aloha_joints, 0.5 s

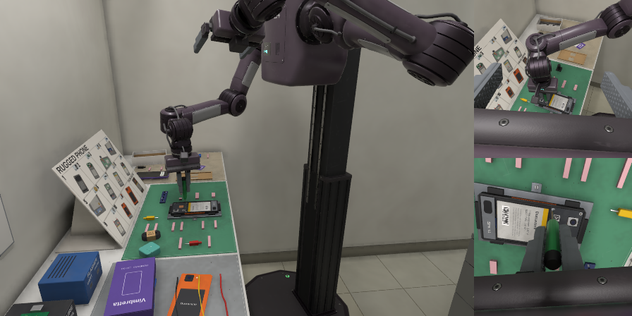R joints 22 1 -28 69 -79 -79 -167, 438 -24 108, 0 0 -100, 100 3 0, 14. L joints -24 71 49 136 -63 43 -119, 353 174 557, 15 -88 -45, -99 -11 -13, 110. Torso joints 934. Base. Camera 566 939 562, -30 -89 -34, -95 32 0
[-0.411, 1.241, 0.862, 2.369, -1.094, 0.757, -2.082, 1.00, 0.378, 0.010, -0.490, 1.206, -1.385, -1.381, -2.907, 0.13, 0.934, 0.000, 0.000, 0.000]

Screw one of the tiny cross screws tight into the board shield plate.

[-0.411, 1.243, 0.860, 2.368, -1.092, 0.757, -2.082, 1.00, 0.384, 0.028, -0.525, 1.197, -1.327, -1.349, -2.924, 0.00, 0.934, 0.000, 0.000, 0.000]
